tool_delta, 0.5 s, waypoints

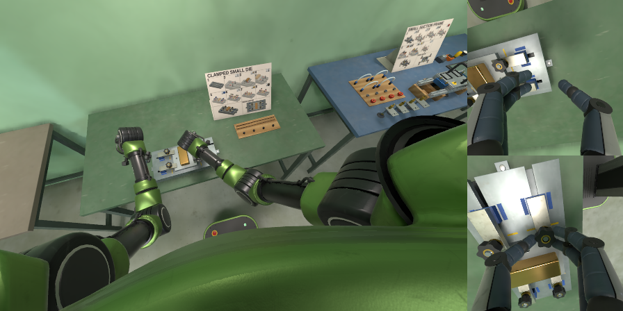R -201 861 409, 3 99 -13, 18 -14 -97, 23, tips 0 -22 146, 12 20 147, -12 17 147. L -472 786 356, 1 100 0, -100 1 4, 41, tips 0 30 145, 12 -29 146, -12 -29 147. Base. Camera 957, 0 90 43, 100 0 0

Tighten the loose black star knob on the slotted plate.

R502499500500491562483t500508497i500492498m500496498 L500500500500500500501t500500500i500500500m500499500
